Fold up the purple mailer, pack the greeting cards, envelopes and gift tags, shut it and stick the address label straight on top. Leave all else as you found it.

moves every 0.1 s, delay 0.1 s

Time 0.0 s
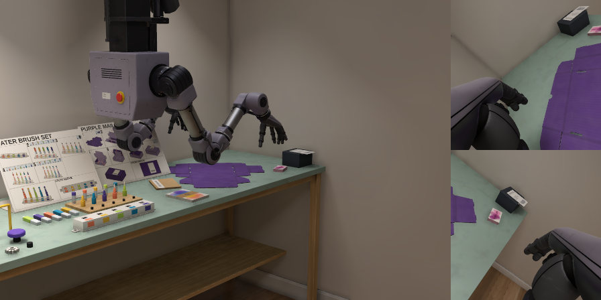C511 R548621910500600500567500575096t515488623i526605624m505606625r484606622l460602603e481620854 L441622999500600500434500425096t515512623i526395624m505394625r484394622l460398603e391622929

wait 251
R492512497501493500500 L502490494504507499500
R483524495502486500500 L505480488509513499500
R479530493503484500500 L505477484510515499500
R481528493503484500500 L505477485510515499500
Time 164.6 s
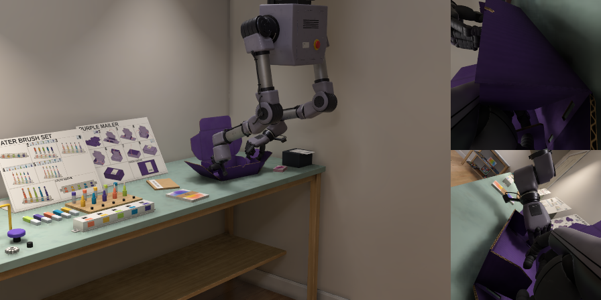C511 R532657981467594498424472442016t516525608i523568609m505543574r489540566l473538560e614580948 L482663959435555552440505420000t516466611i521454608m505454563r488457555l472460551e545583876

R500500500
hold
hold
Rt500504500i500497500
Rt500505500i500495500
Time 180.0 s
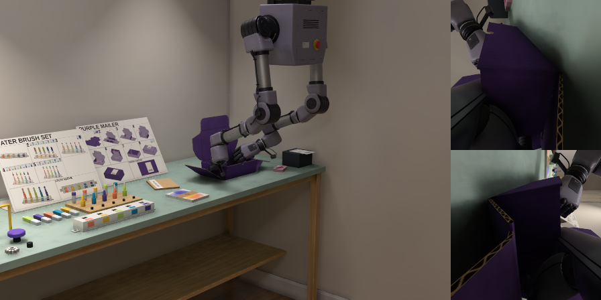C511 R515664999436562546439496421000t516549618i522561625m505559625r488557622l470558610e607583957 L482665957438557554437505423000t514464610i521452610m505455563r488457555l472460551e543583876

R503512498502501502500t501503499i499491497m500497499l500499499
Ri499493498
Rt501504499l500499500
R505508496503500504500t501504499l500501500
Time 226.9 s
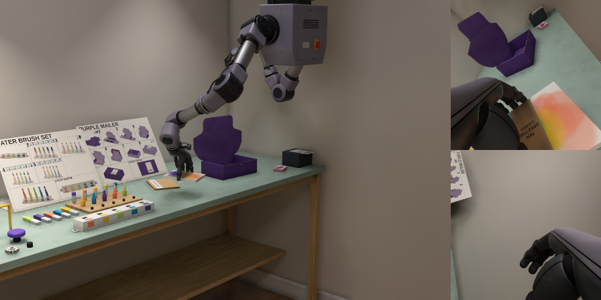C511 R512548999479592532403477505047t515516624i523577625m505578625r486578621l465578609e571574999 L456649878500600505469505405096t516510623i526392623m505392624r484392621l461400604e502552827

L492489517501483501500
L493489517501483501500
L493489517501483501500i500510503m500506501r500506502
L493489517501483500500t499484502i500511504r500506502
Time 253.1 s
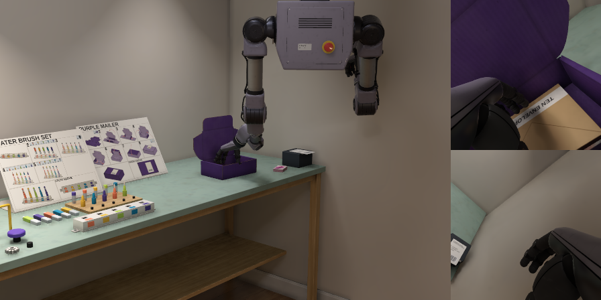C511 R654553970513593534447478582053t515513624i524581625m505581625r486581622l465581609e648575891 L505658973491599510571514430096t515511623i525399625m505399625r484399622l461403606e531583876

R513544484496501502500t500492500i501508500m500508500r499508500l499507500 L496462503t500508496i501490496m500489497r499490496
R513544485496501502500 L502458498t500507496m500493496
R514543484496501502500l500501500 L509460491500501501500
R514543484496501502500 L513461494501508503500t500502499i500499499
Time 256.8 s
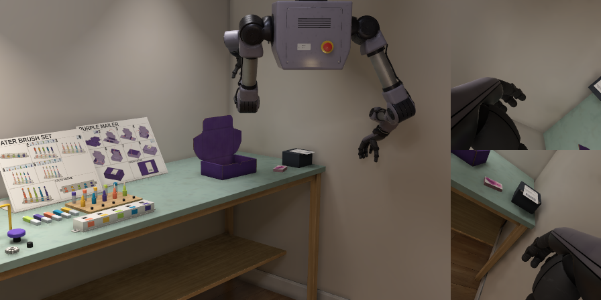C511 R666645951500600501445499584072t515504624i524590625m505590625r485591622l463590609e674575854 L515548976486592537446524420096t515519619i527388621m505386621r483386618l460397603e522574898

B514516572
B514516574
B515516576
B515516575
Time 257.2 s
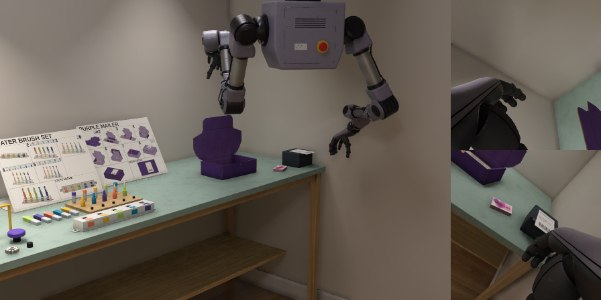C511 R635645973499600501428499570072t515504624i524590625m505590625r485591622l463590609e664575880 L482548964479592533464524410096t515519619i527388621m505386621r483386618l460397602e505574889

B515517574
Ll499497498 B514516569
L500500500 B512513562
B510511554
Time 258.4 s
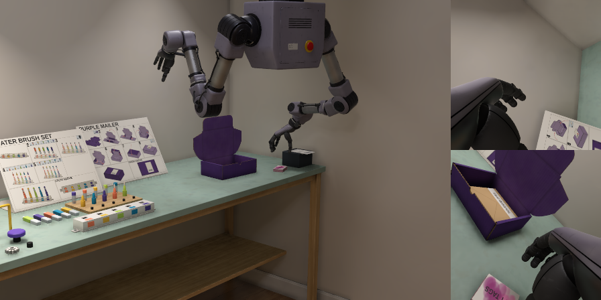C511 R570645993499600501407499537072t515504624i524590625m505590625r485591622l463590609e632575918 L432548927468592522501524403096t515519619i527388621m505386621r483386618l459394601e482574866

R500502500 Ll500498498
R499512499500501500500
R498522499500502500500
R498527499500502500500 Ll499496497
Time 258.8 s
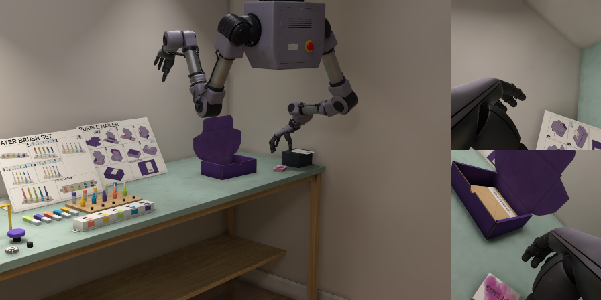C511 R570648993499600501407499538072t515504624i524590625m505590625r485591622l463590609e631576917 L432548927468592522501524403096t515519619i527388621m505386621r483386618l460395601e482574866

R499528499500502500500
R499530499
R499531499 Ll500498498
R500525500
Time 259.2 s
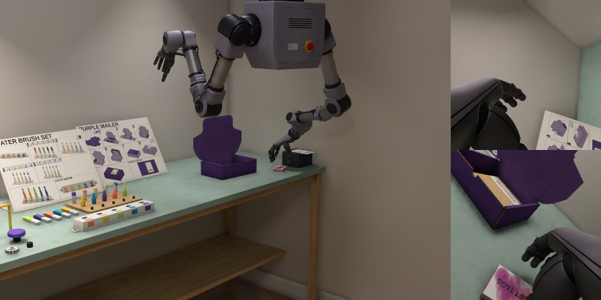C511 R569660992498600500408498540072t515504624i524590625m505590625r485591622l463590609e623579917 L432548927467592522502524403096t515519619i527388621m505386621r483386618l459394601e482574866

R500515500
R500508500 Ll500498499
R500502500 Ll499496497
Ll499497498
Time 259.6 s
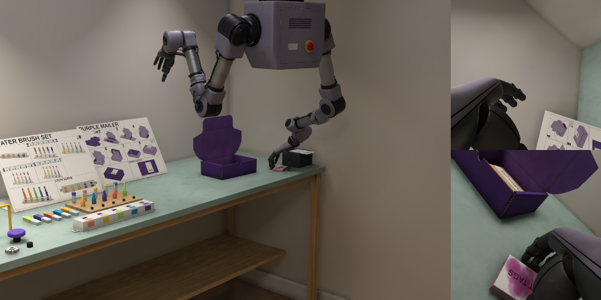C511 R569668992499600501408498540073t515503624i524590625m505590625r485591622l463590609e619580919 L432548927467592522501524403096t515519619i527388621m505386621r483386618l460395602e482574866

Ll499497498
Rt500505500i500497500m500496500r500496500l501495501
Rt500509500i499493500m500493500r501493500l502491501
Rt500512500i499490500m500490500r501490500l502490500
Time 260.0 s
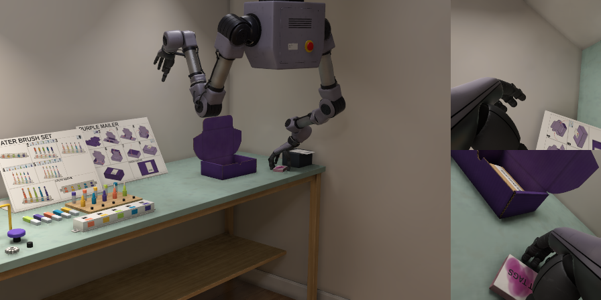C511 R569668992499600501408499540070t515504624i524589625m505588625r486588622l464587610e618580919 L432548927468592522502524403096t515519619i527388621m505386621r483386618l459392599e482574866

Rt500514500i499490500m500490500r501490500l502490500
Rt500513500i499490500m500489500r501489500l502491500
Rt500511500i499490500m500489500r501489500l502490500
Rt500499500i499489500m500496500r501490500l501497500
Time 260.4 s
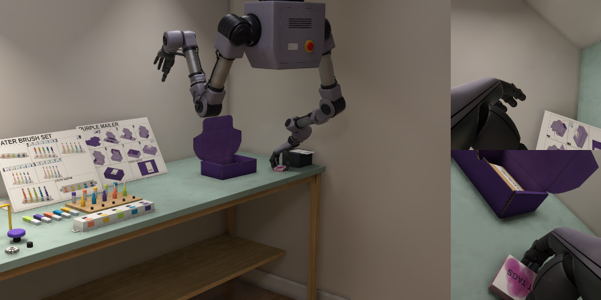C511 R569668992499600501408499540048t515514624i523576626m505576625r487576622l466573610e619580919 L432548927467592522502524403096t515519619i527388621m505386621r483386618l459391599e482574866

Rt501505500i500499500m500501500r500499500
Rt501513499i500499499m500501499r500499499
Rt501520498i500498499m500499499
Rt501517498i500496499r500499500
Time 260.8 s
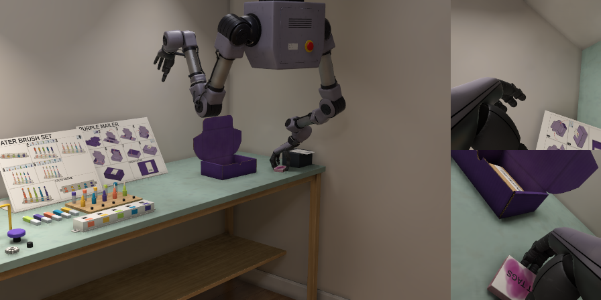C511 R569668992499600501408499540047t515513624i523575626m505575625r487574622l467572610e619580919 L432548927468592522502524403096t515519619i527388621m505386621r483386618l459391599e482574866

Rt501517498i499492499m500495500r500499500l500498500
Rm500495499
Rr500498499
hold
R499498499 L499500500
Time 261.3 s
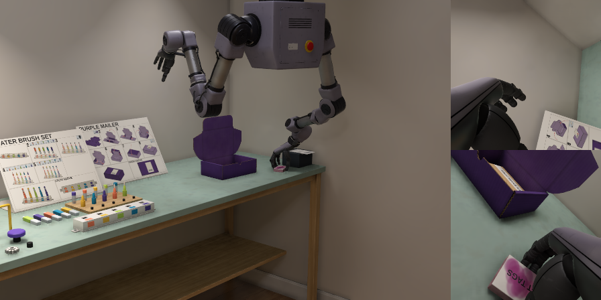C511 R569668992499600501408499540046t515514624i523575626m505575625r487574622l467570610e619580919 L432548927467592522502524403096t515519619i527388621m505386621r483386618l459391599e482574866

R499491500 L496500501500500499500
R500479500 L496499501500500498500
R501465500 L498499501
R492462497500496501500
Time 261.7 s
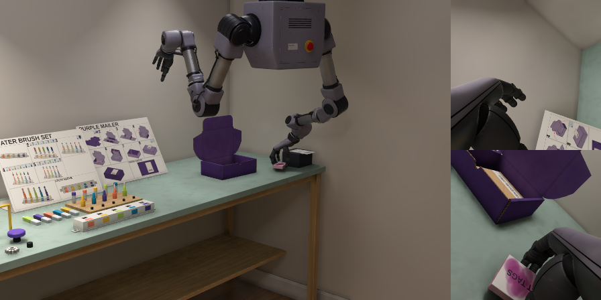C511 R569661992499600501408498540045t515515625i523575626m505575625r487575621l467570610e621579918 L431548927469593522502524403096t515519619i527388621m505386621r483386618l459391599e480574865

R476470492500488501500
R463478488499482502500
R460481487499481502500
R462484488499481502500
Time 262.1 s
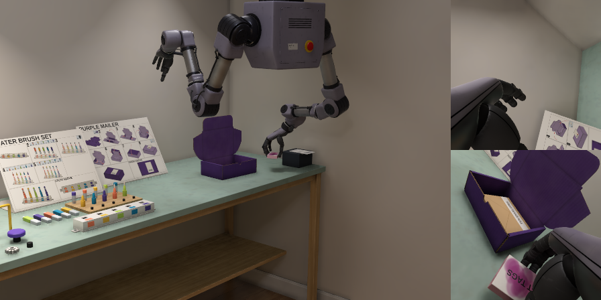C511 R558649988497600500402497522045t515515625i523575626m505575625r487575621l467570610e622579917 L431548927469593522502524403096t515519619i527388621m505386621r483386618l459391599e479574865

R460486487499480502500
R460488487500481502500t500516497r500499500
R461491487500481502500
R462493487499481502500
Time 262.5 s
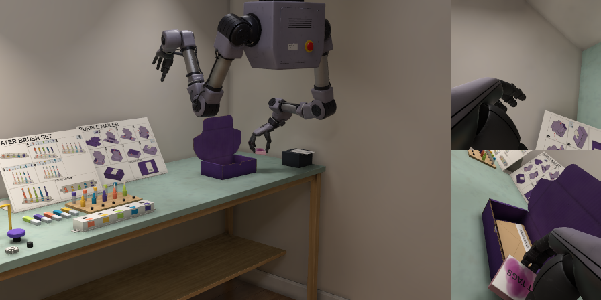C511 R540643983494600499400494493045t515515624i523575626m505575625r487575622l467570610e608582919 L431548927469592522502524403096t515519619i527388621m505386621r483386618l459391599e480574865

R461495487499481501500
R461497487499481501500
R462499487499481502500
R462502488500482502500
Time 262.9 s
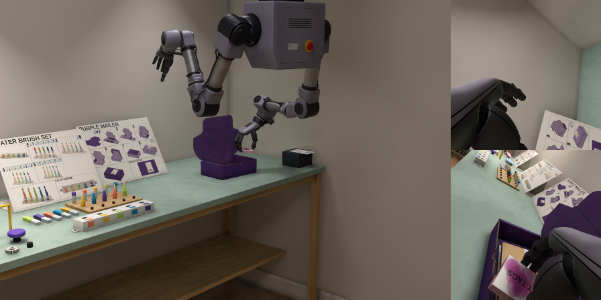C511 R523641977492600496407492464045t514515624i523575626m505575625r487575622l467570610e590582921 L431548927469592522502524403096t515519619i527388621m505386621r483386618l459391599e480574865

R461505488500482502500
R471504490500486501500
R486502495500493500500
hold
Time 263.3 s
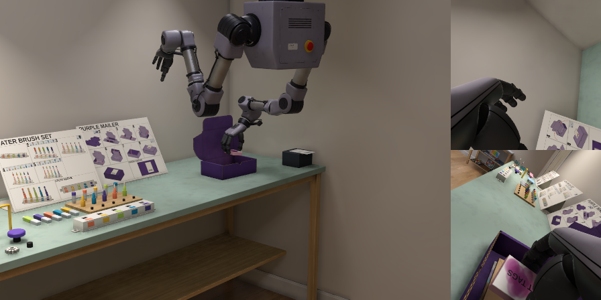C511 R509643972491599494418490443045t514515624i523575626m505575625r487575622l467570610e573578926 L431547927469592522502524403096t515519619i527388621m505386621r483386618l459391599e480574865

hold
hold
hold
R499510500501501499500
R498520501502501498500
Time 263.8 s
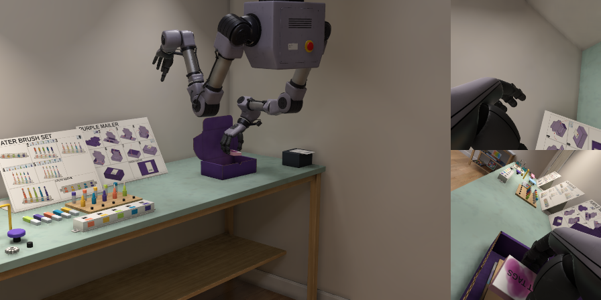C511 R509643972492599494418490443045t514515624i523575626m505575625r487575622l467570610e572578926 L431548927469593522502524403096t515519619i527388621m505386621r483386618l459391599e479574865

R497523500502500497500
R498523500502501497500
R497525500502501497500
R498526501502500497500
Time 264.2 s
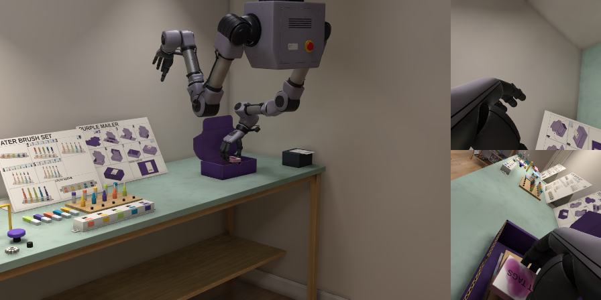C511 R508653972495600497417494444045t514515624i523575626m505575625r487575622l467570610e568576928 L431548927469592522502524403096t515519619i527388621m505386621r483386618l459391599e479574865

R499519501502500498500
R500512500
R501505500
R500501501t502512499i500494499m500496500r500499500
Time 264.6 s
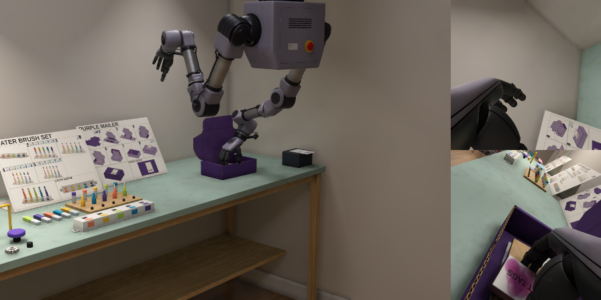C511 R508661972499600499417498444045t514515624i523575626m505575625r487575622l467570610e564573932 L431548927469593522502524403096t515519619i527388621m505386621r483386618l459391599e480574865

Rt500504500i500498500m500499500
Rt500499500i500501500m500500499r500501500
Rm500501500l500501500
Ri500501500m500501500r500501500l500502500
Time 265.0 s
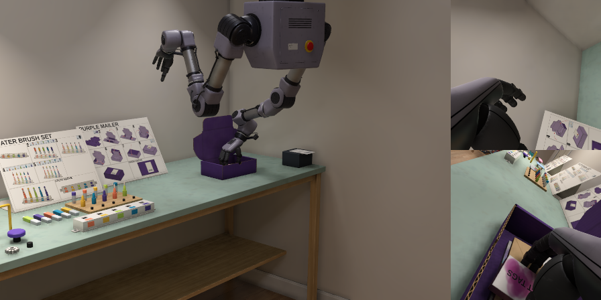C511 R508662973499600499417498444048t514513624i523576626m505576625r487576622l467570610e564573932 L431548927469593522502524403096t515519619i527388621m505386621r483386618l459391599e479574865

Rt500499500i500501500m500501500r500501500
Rt500497500i500503500m500503500r500503500l499504500
Rt500494500i501508500m500506500r499507500l498508500
Rt501492500i501509500m500509500r499509500l498510500
Rt501496500l498509500
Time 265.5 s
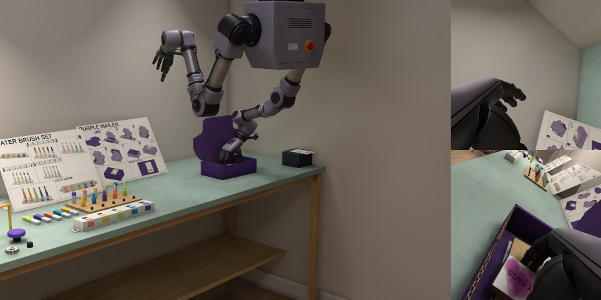C511 R508662973499600499417498444058t514509624i524582626m505581625r486582622l466577610e564573932 L431548927469593522502524403096t515519619i527388621m505386621r483386618l459391599e479574865

Rt500499500
Rt500501500m500501500l499504500
hold
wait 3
R500494500 L504510498502498493500
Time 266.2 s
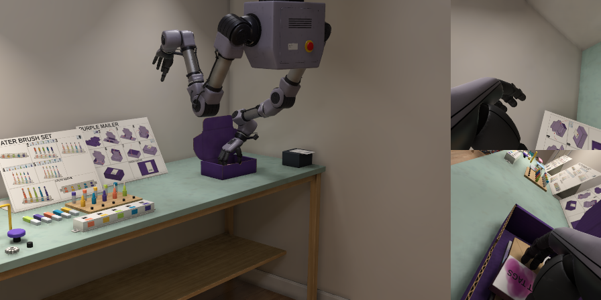C511 R508662973499600499417498444065t515507624i524586626m505586625r486586622l464586610e564573932 L431548927469593522502524403096t515519619i527388621m505386621r483386618l459391599e479574865

R500488500 L509521496504496485500
R501483498499500502500 L510524495504495483500
R502477498498500503500 L510524496505495483500
R506472495 L510524496505495483500
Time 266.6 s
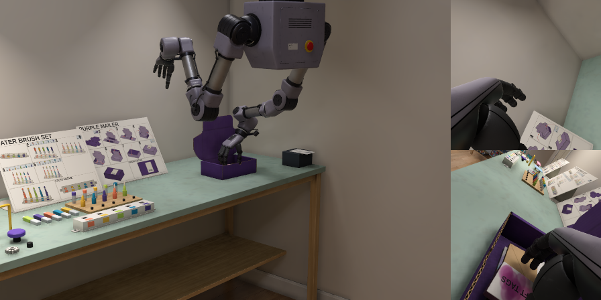C511 R508655972497600498417496444065t515507624i524586626m505586625r486586622l464586610e567575929 L435556926487596525513527405096t515519619i527388621m505386621r483386618l459391599e479577855

R509466491498501501500t500502500m500498500r500498500 L511525495505495482500
R507461491495505500500t500504500i500497500m500497500r500497500l501497500 L511525495505495482500
R503457494491510499500m500497500 L511525495505495483500
R499456496489513498500i500497500 L510525496505495483500
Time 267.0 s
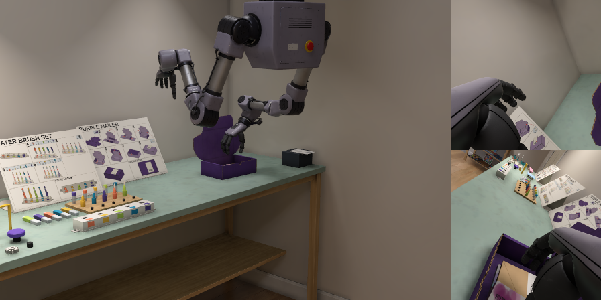C511 R511640969495600493414493449061t515509624i524585626m505584625r486584622l464584610e573580921 L441567924511594532528528408096t515519619i527388621m505386621r483386618l459391599e479580838

R500456496489513498500t500504500i500500499m500499500 L510525496505495483500
R500457495489513499500t500501500l500501500 L510525495505495483500
R500458495489513499500t500499500i500499500 L511526495505495483500
R500457496489513498500i500499500 L511526495505495483500
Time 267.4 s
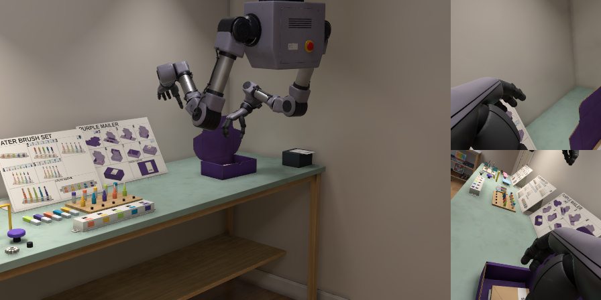C511 R511620967495598479406488469057t515512624i524584625m505583625r486584622l464584610e576581919 L446578922532586540542525413096t515519619i527388621m505386621r483386618l459391599e481580823

R500455496489514498500t500499500l500499500 L511526495505495482500
R500456495489514499500 L511526495505495482500
R501456495489513499500 L511527495505495483500
R501457495489513499500 L511526495505495483500
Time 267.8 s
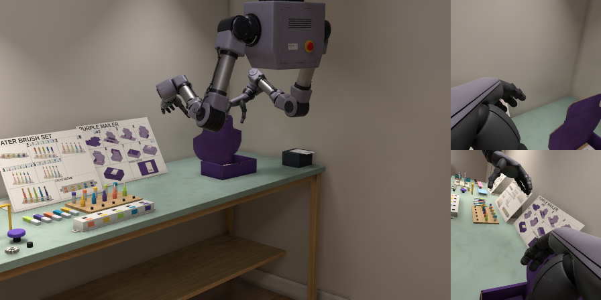C511 R511601964491593466401487491058t515511624i524583625m505583625r486584622l464583610e579581919 L452589920550571549554518418096t515519619i527388621m505386621r483386618l459391599e486579812

R500460496490512499500 L511525495505495483500
R500476497493507499500 L511526495505495483500
R500492499 L512527496505495483500
L512527495504495483500
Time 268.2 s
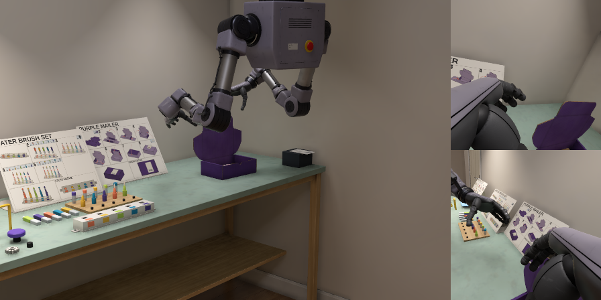C511 R511587962487589456401488506058t515511624i524583625m505583625r486584622l464583610e580581921 L457600919562552558564509423096t515519619i527388621m505386621r483386618l459391599e491578806

L511524495504496484500
L507515497503498490500
hold
hold
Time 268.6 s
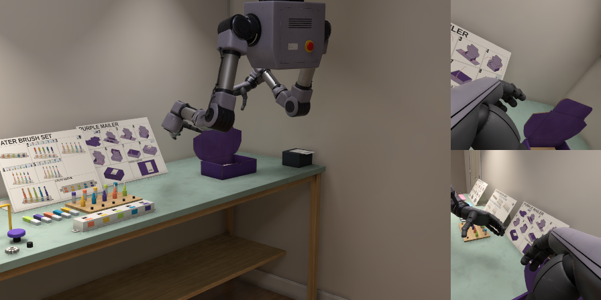C511 R511587962487589456401488506058t515511624i524583625m505583625r486584622l464583610e580581922 L461607917568537563568500427096t515519619i527388621m505386621r483386618l459391599e494578804

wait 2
Lt500499501i500501501
Lt500497502i500503502m500502501r500501501
Lt500495503i499505503m500505503r500504502l500502501
Lt500494503i499506503m500506504r501506503l501504503
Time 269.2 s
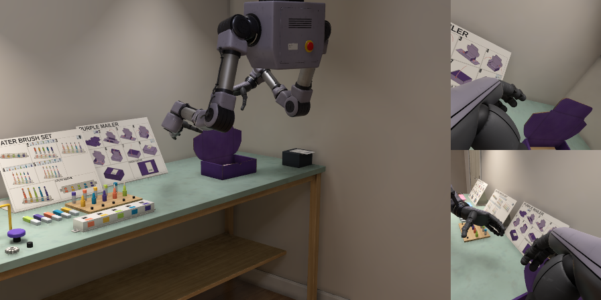C511 R511587962487589456401488506058t515511624i524583625m505583625r486584622l464583610e580581922 L461607917568537563568500427096t515519620i527389621m505387622r483387618l459391599e494578804

Lt500495502m500505503r501506503l501505504
hold
hold
Ll500501501
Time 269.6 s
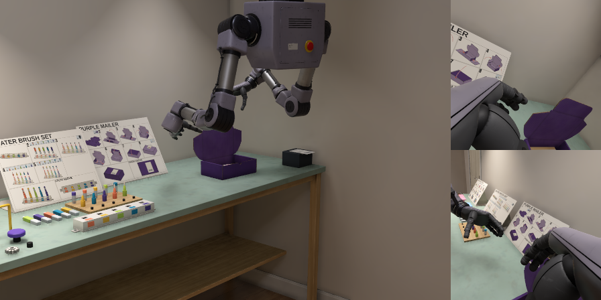C511 R511587962487589456401488506058t515511624i524583625m505583625r486584622l464583610e580581922 L461607917568537563568500427096t515512623i526394624m505393625r484394622l460397603e494578804

hold
B503497500
B511489501
R500499502 B522479501
B532470502
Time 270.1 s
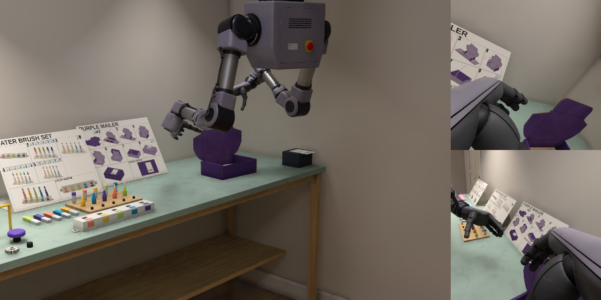C511 R511587964487589456401488506058t515511624i524583625m505583625r486584622l464583610e580581924 L461607919568537563568500427096t515512623i526395624m505393625r484394622l460398603e494578807

B538464503
B541460503
B541461503
B539464503
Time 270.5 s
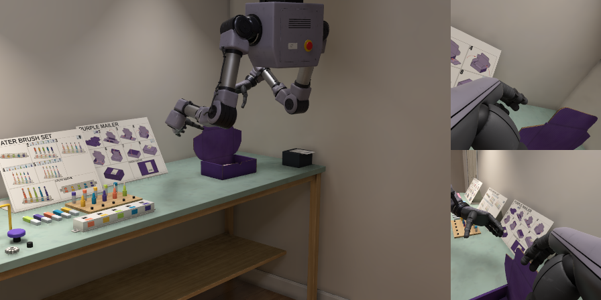C511 R512587986487589456401488505058t515511624i524583625m505583625r486584622l464583610e582581946 L463607941567537564569500427096t515512623i526395624m505393625r484394622l460398603e497578828

B533469502
B525476501
B514486501
hold
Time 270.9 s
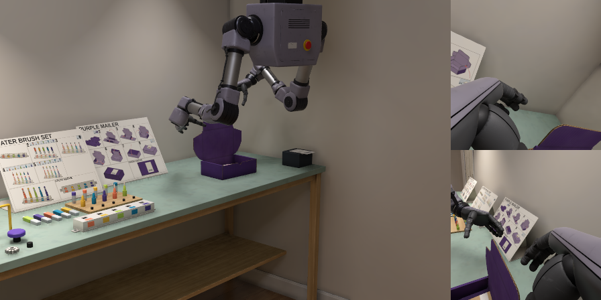C511 R514587999488589456401488504058t515511624i524583625m505583625r486584622l464583610e583581967 L465607961567537564569500428096t515512623i526395624m505393625r484394622l460398603e499578848

hold
hold
hold
L500500501
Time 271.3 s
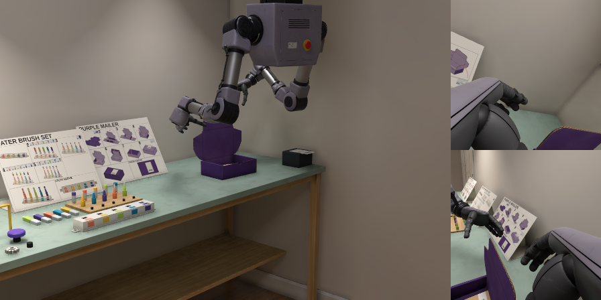C511 R513587999488589456401488504058t515511624i524583625m505583625r486584622l464583610e583581968 L464607962567537564569500428096t515512623i526395624m505393625r484394622l460398603e499578849

hold
hold
R501502498496506499500
R501505496491511499500
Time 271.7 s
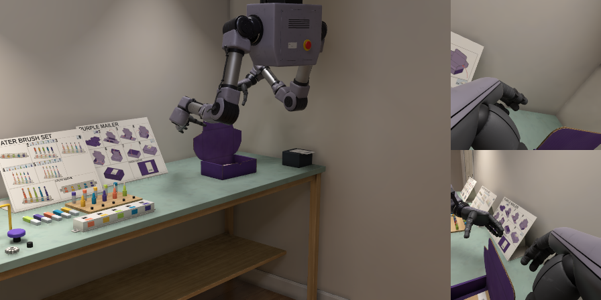C511 R513587999487589455401488505058t515511624i524583625m505583625r486584622l464583610e583581968 L464607962567537564569500428096t515512623i526395624m505393625r484394622l460398603e499578850

R502506495490513499500
R501505495490513499500
R501506495490513498500
R502506495490513498500
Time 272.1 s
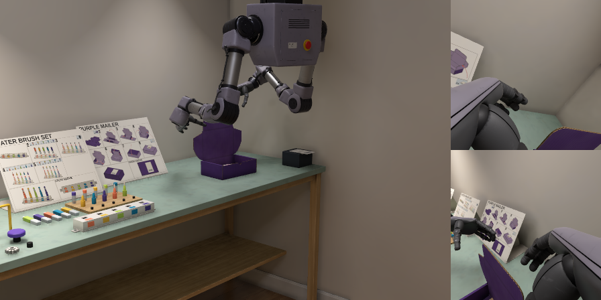C511 R514589999479581446404493526058t515511624i524583625m505583625r486584622l464583610e588583964 L464607962567537564569500428096t515512623i526395624m505393625r484394622l460398603e499578850

R502506495490514499500
R502506494490513499500
R501506494490513499500
R501505495490513499500
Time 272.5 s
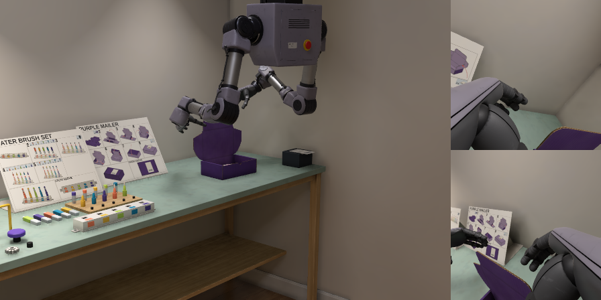C511 R514591999469573439411501546058t515511624i524583625m505583625r486584622l464583610e592584958 L464607962567537564569500428096t515512623i526395624m505393625r484394622l460398603e499578850

R502506495490513498500
R501506495491512498500
R500503496494507499500
hold
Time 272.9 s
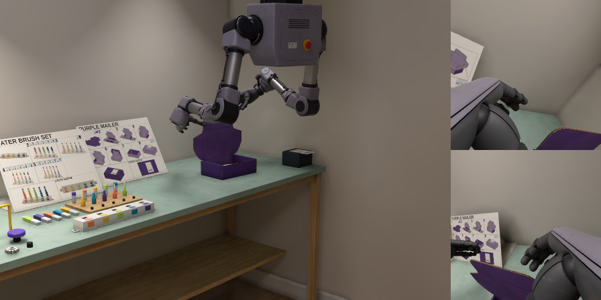C511 R514594999459565436421510560058t515511624i524583625m505583625r486584622l464583610e595584951 L464607962567537564569500428096t515512623i526395624m505393625r484394622l460398603e499578850

hold
hold
hold
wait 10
L503501503t500493502i500504501m500502500r500501500l500501501
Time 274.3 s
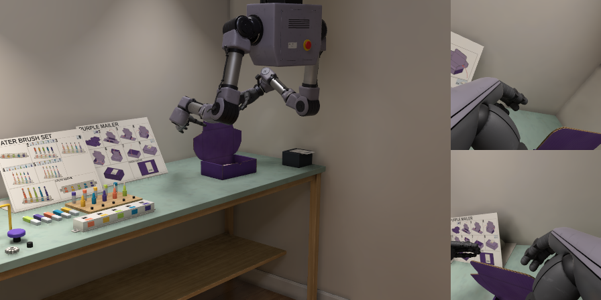C511 R514593999459564435421511561058t515511624i524583625m505583625r486584622l464583610e595584951 L464607962567537564569500428096t515512623i526395624m505393625r484394622l460398603e499578850

L505501505t500490502i499507501m500505500r500505500l501503502
L506502506t500487501i499509501m500508500r501508500l501506503
L506502506t500488500i499509500m500510500r501510500l501507503
L506502507t500490500i499510500m500510500r501510500l502508503
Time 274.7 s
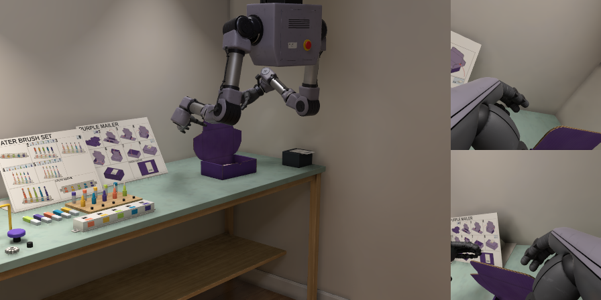C511 R514593999459564435421511561058t515511624i524583625m505583625r486584622l464583610e595584951 L466608964567537564569500428087t515502625i525402626m505399625r484399622l461401605e502579852

L506501507t500490500i499510500m500511500r501510500l501506503
L506502506t500490500i499510500m500511500r501510500l501506502
L506502506t500489500i499510500m500511500r501510500l502508501
L505501506t499489500i499511500m500511500r501511500l502510501
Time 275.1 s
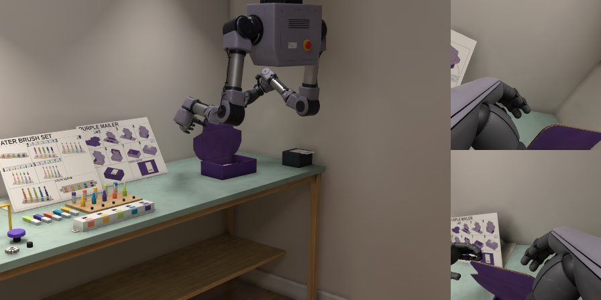C511 R514593999459564435421511561058t515511624i524583625m505583625r486584622l464583610e595584951 L469609967567537564569500428060t515489625i524415626m505412625r486412622l463410609e506581855

L506500506t500491500i499511500m500511500r501511500l502510500
L506500506t500491500i499511500m500511500r501511500l502509500
L506501506t500491500i499511500m500510500r501511500l502510500
L506501506t500490500i499507500m500510500r501511500l502510500
